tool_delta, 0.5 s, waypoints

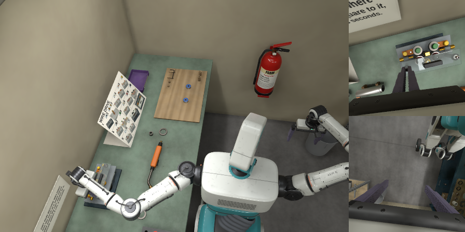R 598 1382 775, 0 100 0, -98 0 18, 128. L -540 1459 531, 0 100 0, 28 0 96, 9. Base. Camera 1600, -6 82 57, 100 7 0

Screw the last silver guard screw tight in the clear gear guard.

R500500500 L500500500500500500515 B500500500
